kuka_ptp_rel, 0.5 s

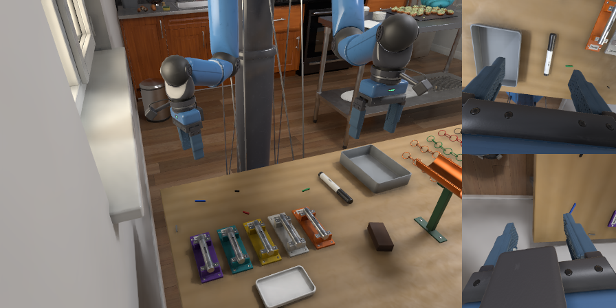R joints 44 -8 119 8 -107 -141, 321 -411 960, 14 5 -99, 98 15 14, 70. L joints -25 31 85 2 -111 -158, 563 -16 1053, 5 -6 -100, -7 -100 5, 94. Torso joints 802. Camera 1049 -581 1442, -77 30 -56, 38 92 -3

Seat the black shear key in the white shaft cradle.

R: PTP_REL {A1 -5.27, A2 4.56, A3 -18.43, A4 19.90, A5 8.79, A6 36.09}
R: GRIP(14.6)
L: PTP_REL {A1 0.00, A2 -0.04, A3 0.09, A4 0.00, A5 -0.03, A6 0.00}
